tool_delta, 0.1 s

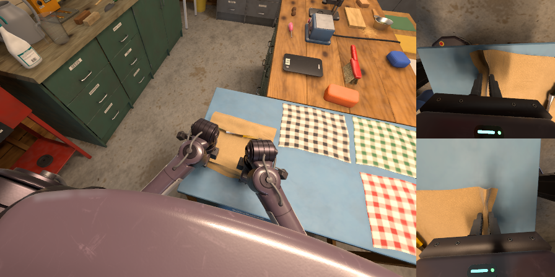R 142 625 208, -1 100 -1, -39 -1 -92, 14. L -9 625 275, 0 100 0, 40 1 92, 14. Base. Camera 1519, 0 86 52, 100 0 0

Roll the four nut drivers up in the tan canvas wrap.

R500497504500500500496 L500503504500500500495
